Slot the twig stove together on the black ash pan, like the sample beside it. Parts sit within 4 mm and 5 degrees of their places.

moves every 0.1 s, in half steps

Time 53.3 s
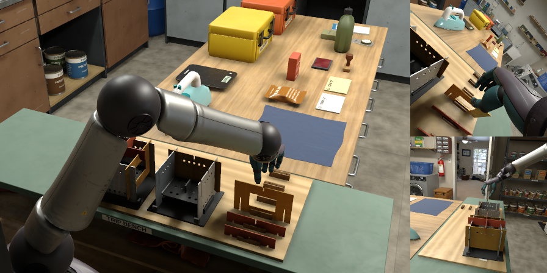C532 R538682497505599514521485597026t515526625i521568626m504567625r488568622l472570609e471591417

R523524484
R508514492
hold
hold
hold
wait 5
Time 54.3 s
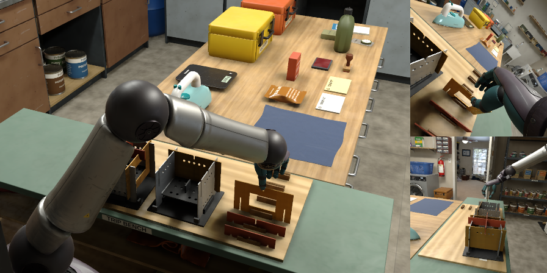C532 R540685496506599514521485597026t515526625i521568626m504567625r488568622l472570609e474593416

R496528501t500506500i500494500m500495500r500494500l500495500
R497556503501498502500
R497564503t500506500i500494500m500495500r500494500l500495500
R499550502t500505500i500494500m500495500r500494500l500495500
R498526501500500500500t500505500i500494500m500495500r500494500l500495500
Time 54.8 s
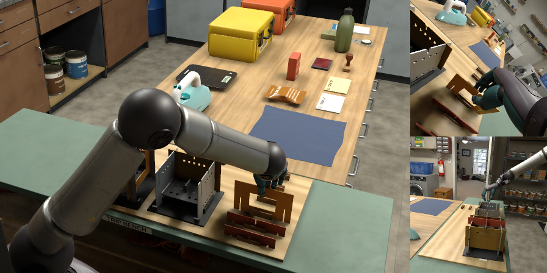C532 R540693497504599514520485597013t515533625i521561626m504561625r488560622l472564609e479596416

Rt500505500i500493500m500495500r500494500l500495500
Rt500505500i500493500m500495500r500494500l500494500
Rt500505500i500494500m500495500r500494500l500494500
Rt500505500m500495500l501494500
Rt500505498i499495498m500500499r500495499l501493500
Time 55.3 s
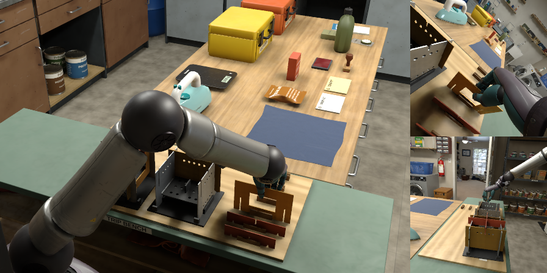C532 R540695497504599514521485597000t515539625i522554627m504553625r487551622l472555609e480597416

Rt501512495i499491496m500499498
Rt502518492i498487495m500498498
Rt502520492i499487495r501498499
R498498499m500497499r501497499l500499500
Ri499486494
hold
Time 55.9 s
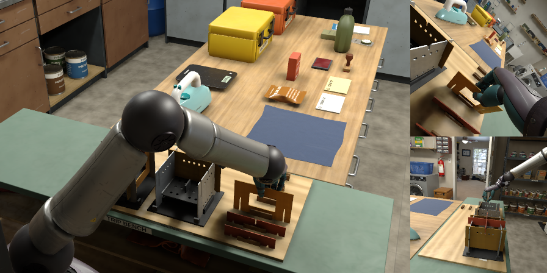C532 R540695497505599514521485597000t516540624i523553626m504552624r488548622l473549609e480597416

hold
R498476499
R497448497
R497404497
R493370498
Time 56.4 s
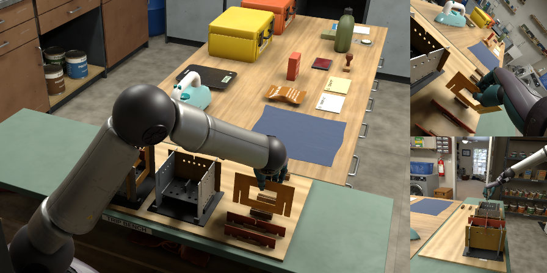C532 R540686496505599514521485597000t516540624i523553626m504552624r488549622l473549609e476594416

R481348499
R461344500
R430356502498500501500
R400376504496500501500
R371406505496498501500
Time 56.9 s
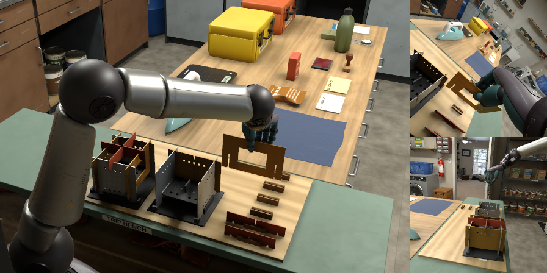C532 R528658497505599513521486597000t516540624i523553626m504552624r488549622l473549609e457584416

R351434506496498501500
R340466505496498501500
R336490506
R346514505496498501500
R364530503t500518493r501496498
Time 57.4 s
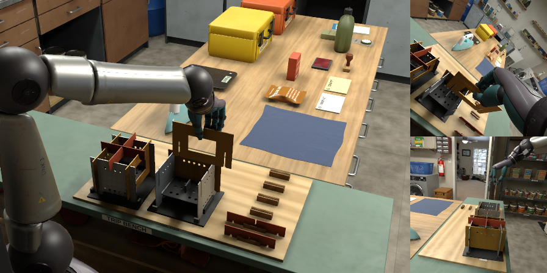C532 R497654499504599511520488597000t516540624i523553626m504552624r488549622l473549609e430579413

R401538501496500501500
R436536500
R467526499499500502500
hold
R495506497
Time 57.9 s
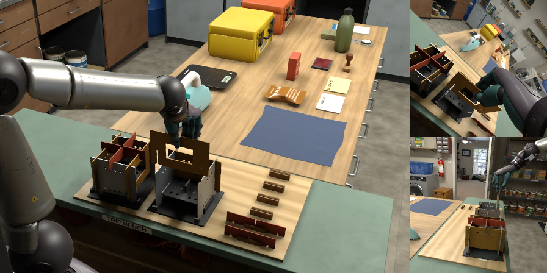C532 R486660499503599510520490598000t516540624i523553626m504551624r488549622l473549609e422579411

hold
hold
hold
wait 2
R502498499
R504498499
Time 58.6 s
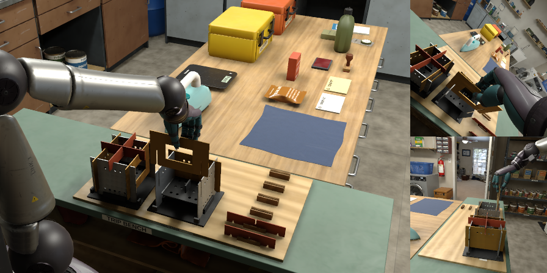C532 R486660499503599510520490598000t516540624i523553626m504551624r488549622l473549609e422579411

hold
hold
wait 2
R499500498
R499506498499504498500
R499510498499506498500
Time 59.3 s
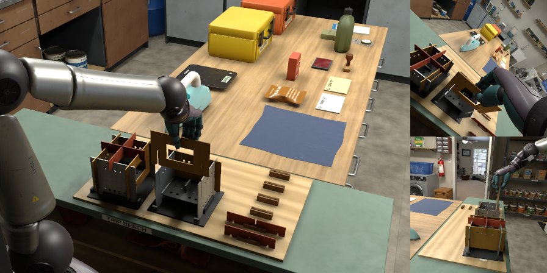C532 R486660499503599510520490597000t516540624i523553626m504551624r488549622l473549609e422579411

R497512497499508496500m501497498
R497512497
R497512497499504498500
R499514498
R501514498
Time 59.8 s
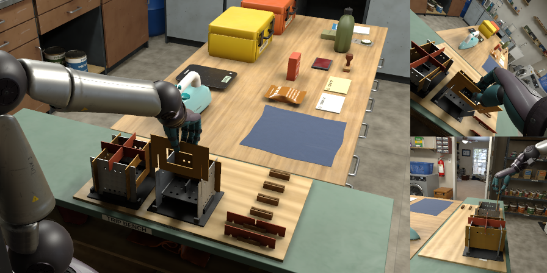C532 R486663499505599509524490597000t516540624i523552626m505551623r488548622l473549609e422579411

R501514498
R501514498
R499514498
R499514498
R499514498
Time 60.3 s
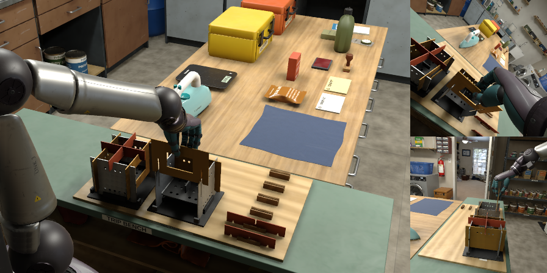C532 R486666499505599509524490597000t516540624i523552626m505551623r488548622l473549609e424579411

R499512498
R499512498
R499514498
R499514498
R501514498
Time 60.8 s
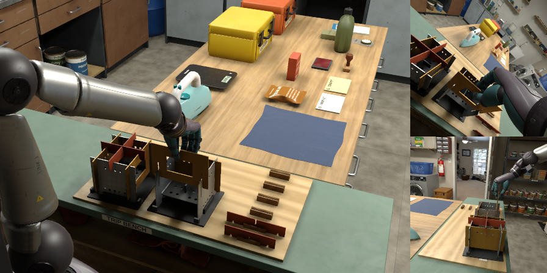C532 R486669499505599509524490597000t516540624i523552626m505551623r488548622l473549609e426579412

R501514498
R499514498
R499514498
R499512498
R499512498
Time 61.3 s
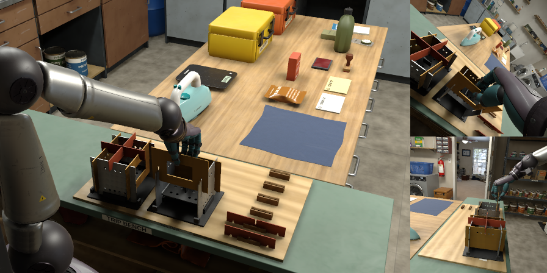C532 R486673499505599509524490597000t516540624i523552626m505551623r488548622l473549609e428579412

R499512498
R499514498
R499514498m500498499r500496497
R499514498
R499514498
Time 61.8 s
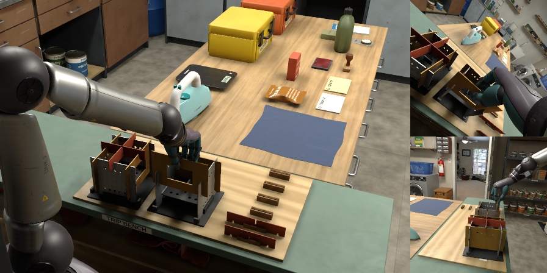C532 R486676499505599509524490597000t516540624i523552626m505551624r487548621l473549609e430579413

R499514498
R501514498
R501512498
R501512498498500501500
R499514498
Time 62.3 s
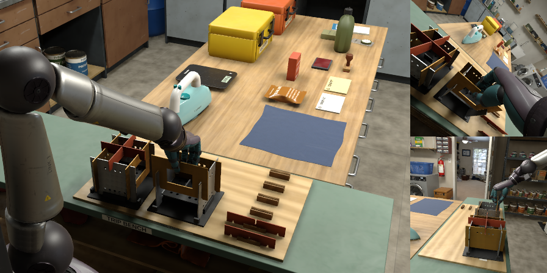C532 R486679499505599509524490597000t516540624i523552626m505551624r487548621l473549609e432579414

R500516500496500501500
R500514500496500501500
R500514500496500501500
R502512499496502501500
R502512499496500501500
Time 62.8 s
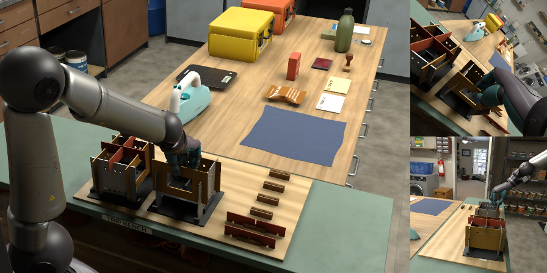C532 R486682499504600506524493597000t516540624i523552626m505551624r487548621l473549609e435579415

R500512500
R499514498
R499514498
R499514498
R499514498
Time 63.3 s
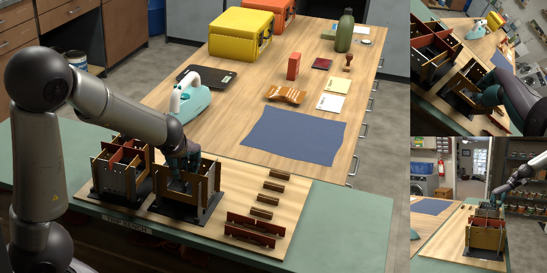C532 R486685499504600505523495597000t516540624i523552626m505551624r487548621l473549609e438579416

R499514498502502499500
R499514496504500499500
R499514496506500498500
R499514496506500498500
R501512496
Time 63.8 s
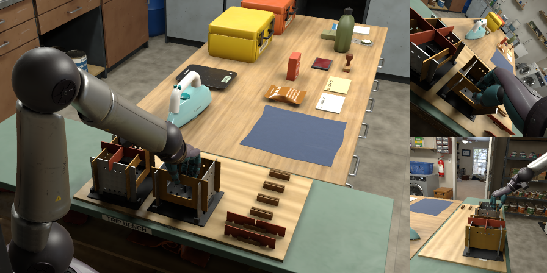C532 R486688499504600507524492597000t516540624i523552626m505551624r487548621l473549609e441580416

hold
R499504496502500499500
R499502498
hold
R499498498
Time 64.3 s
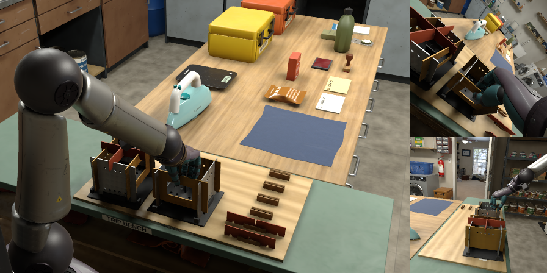C532 R486689499505600509524490597000t516540624i523552626m505551623r487548621l473549609e442580415

hold
hold
hold
hold
hold
R500500500498500501500t500511496i498491497r501498499
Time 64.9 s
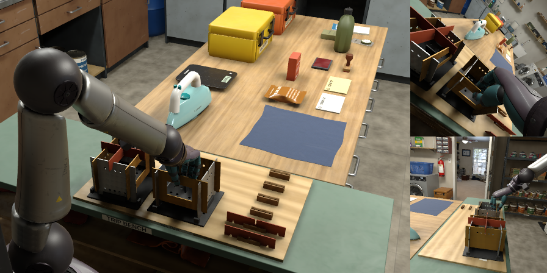C532 R486689499505600508524491597000t516540624i523552626m505551624r487548621l473549609e441580415

R500498500t500502500i500499500m500499500r500499500
Rt500498500i500502500m500502500r500502500l500502500
R499492498t500496500i500504500m500504500r500504500l500504500
R499474498t500493499i501511500m500509500r499512500l500508500
R505450497t499487499i500518500m500513501r500514501l500519500
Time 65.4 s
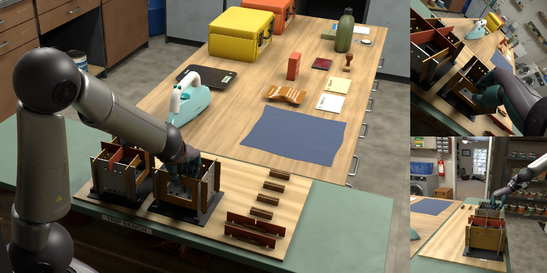C532 R486688499505600507524492597006t516536624i523557626m505556624r487553621l473553609e440580415

R527424491t499490500i499511499r500510500l500516500
R554414484502500499500t499494500m499507501r501509500
R594434471502498499500i498499499l500504500
R627470462502498501500i499499500
R644512458l500501500
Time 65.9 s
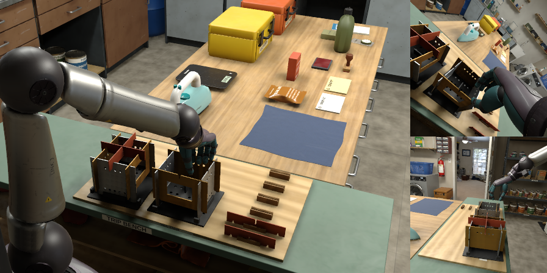C532 R498674496505600508523491597026t515526624i521568625m504567625r488567621l472569610e437579414

R650544456502498501500
R640570459
R629588462502498501500
R603602469
R578606475502498499500
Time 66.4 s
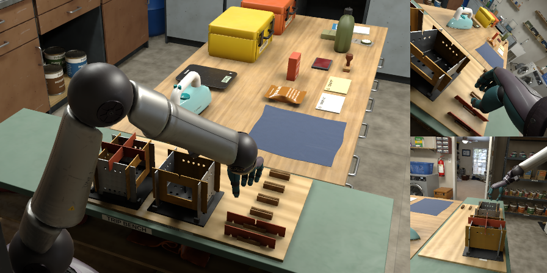C532 R525688488503599510522490597026t515526624i521567625m504567625r488568621l472570609e463587415

R547592483
R523570492
R507542496
R501520498
R499508498
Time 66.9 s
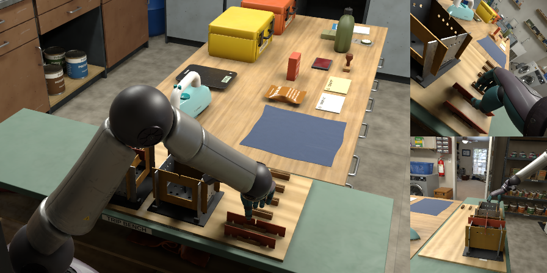C532 R532702486503599510521489597026t515526624i521567625m504567625r488568621l472570609e476594414

hold
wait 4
R498498499
R496498499
hold
hold
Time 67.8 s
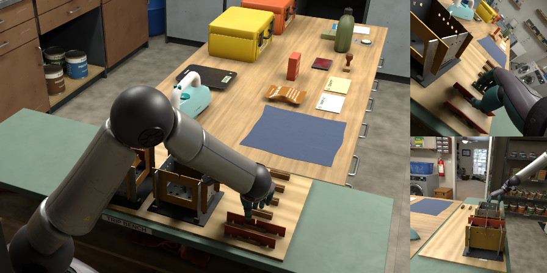C532 R531702486503599510521489597026t515526624i521567625m504567625r488568621l472570609e476594414

hold
R496518499t500505500i500495500m500496500r500496500l500495500
R496536499
R496546499i500495500m500496500l500494500
R498540499t500504500i500495500m500496500r500496500l500494500
R498524499i500495500m500496500r500496500l500494500
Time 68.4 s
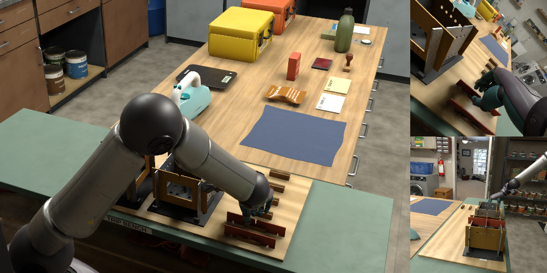C532 R531708487503599510521489597016t515531624i521561626m504562625r488563621l472563610e480597413

Rt500503500i500494500m500496500r500496500l500494500
Rt500504500i500494500m500496500r500496500l500494500
Ri500494499m500496500r500496500l500494500
Rt500504500i500494499m500496500r500496500
Rt500504500i500496500m500496500r500496500
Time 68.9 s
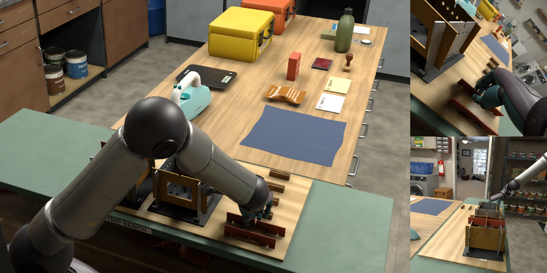C532 R531710487503599510521489597004t515536624i521553625m504556625r488557621l472554610e481598412

Rt500504500i500501500m500496500r500496500
Rt500501499i500499499m500501500r500493500l501497500
Rt500507498i499495498m500500499
Rt501512496i499491497m500499499
Rt502516494i499489496m500497498r500498500
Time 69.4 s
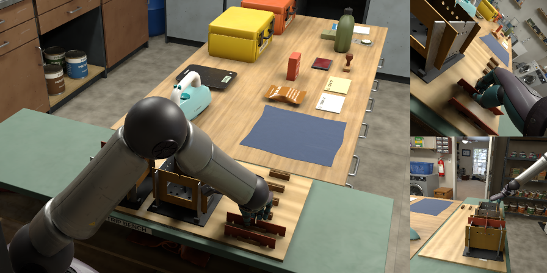C532 R531710487503599510521489597000t515538624i521552625m504553624r488549621l473551610e481598412

hold
Ri499489496m500497499r500498500l500499500
Rt501515494
R498486501
R498466501r500498499
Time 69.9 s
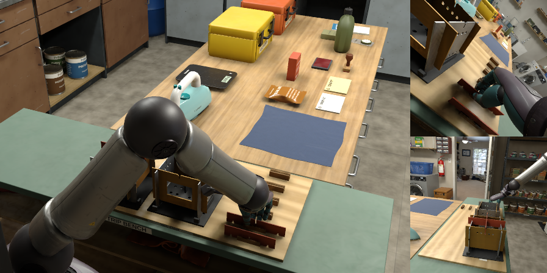C532 R531709487503599510521489597000t515539624i521552626m504551624r487548622l473550610e481598413

R498432499
R496396499
R486370504500498500500
R473356513
R449360526
